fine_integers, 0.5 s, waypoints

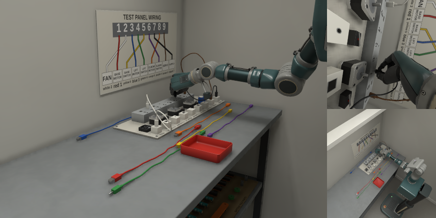R 713 -367 69, 57 -58 -59, 72 69 2, 1, tips 15 35 124, 18 56 126, 7 45 63, -10 43 56, -22 41 51. Base. Camera 13 854 399, 51 -81 -28, -85 -53 1
71336,-36715,6919,8805,20508,-4272,52,1504,3525,12401,1800,5636,12628,655,4518,6291,-976,4301,5629,-2190,4144,5104,0,0,0

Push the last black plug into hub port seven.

71349,-36784,7890,8808,20516,-4274,32,1885,4575,12052,1705,4635,12263,653,4513,6339,-983,4266,5660,-2133,4173,5167,-1,1,-1
